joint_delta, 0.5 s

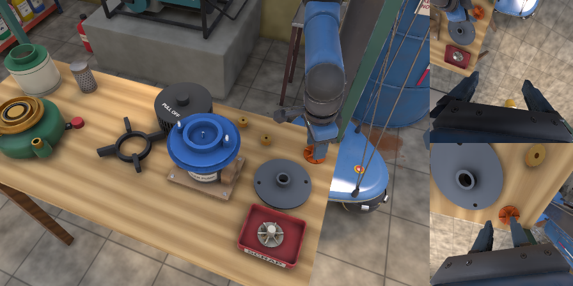R joints 2 8 89 7 -99 -107, 475 -200 67, -4 13 -99, -96 -28 0, 37. L joints -24 52 63 0 -115 24, 637 -38 327, 0 0 -100, 0 100 0, 94. Torso joints 834. Base. Camera 973 -350 716, -59 -13 -80, -15 99 -4

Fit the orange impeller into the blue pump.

R491479518513480385500 L500499501500500500500 B500500500
